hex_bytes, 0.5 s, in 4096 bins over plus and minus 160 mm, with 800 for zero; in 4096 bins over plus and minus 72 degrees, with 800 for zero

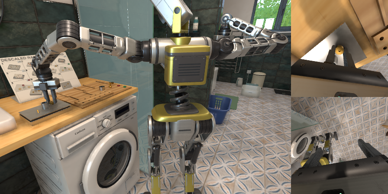R 484 127 1018, 0 100 0, 100 0 6, 110. L -518 319 765, 0 100 0, 100 0 9, 24. Base. Camera 1257, -1 37 93, 100 2 0

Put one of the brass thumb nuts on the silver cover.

8008008008008008000008028048048017FDE52FFE800800800
